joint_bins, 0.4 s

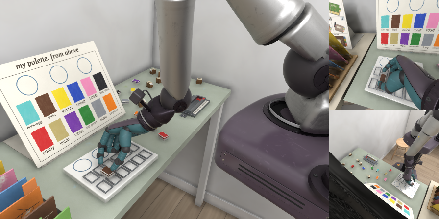R joints -36 53 -13 130 -33 -53 71, 371 259 55, -21 60 -77, 98 17 -13, 19, tips 15 23 124, 15 70 125, 6 43 69, -10 41 60, -22 39 54. Torso joints 738. Base. Camera -51 503 496, 60 -62 -50, -69 -72 6

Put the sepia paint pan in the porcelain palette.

125 134 126 131 140 110 113 58 128 127 129 128 130 128 128 128 129 128 127 130 128 128 130 128 128 128 128
